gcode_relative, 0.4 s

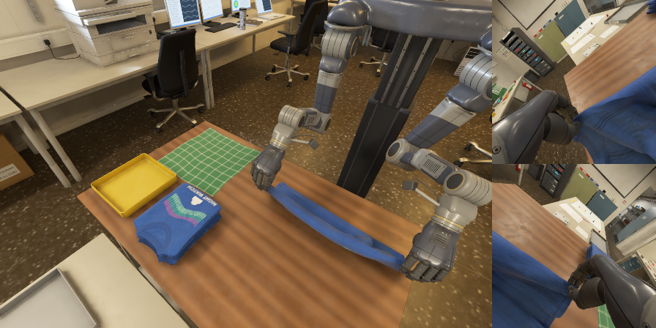R 505 -187 912, 9 0 -100, 100 0 9, 0, tips 16 43 122, 21 57 125, 4 58 125, -12 53 122, -27 55 109. L 504 246 911, 9 -1 -100, -100 0 -9, 1, tips 16 -43 122, 21 -60 125, 4 -59 124, -12 -56 122, -28 -57 109. Base. Camera 977 95 1514, -58 -46 -68, -63 78 1

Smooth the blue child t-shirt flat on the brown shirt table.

T1 G91 G1 X15.3 Y-0.5 Z35.7 A0.1 B-1.0 C0.0 S0.0
T2 G91 G1 X16.4 Y0.1 Z35.5 A0.0 B-1.1 C0.0 S0.0
